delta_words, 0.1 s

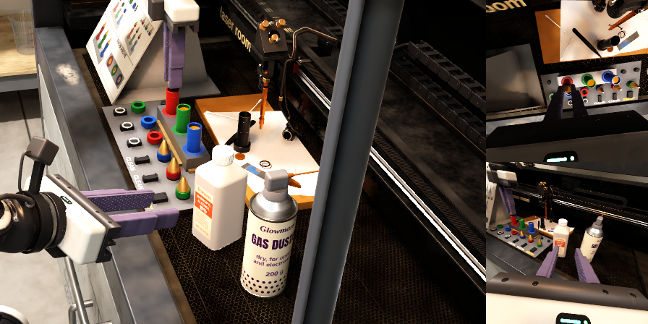R -67 585 724, 66 37 65, 70 0 -71, 41. L -78 618 1152, 0 100 0, 36 0 -93, 18. Base. Camera 726, 5 57 82, 100 -8 0

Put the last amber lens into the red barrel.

R right 0 tipaway 0 L down 4 close 5
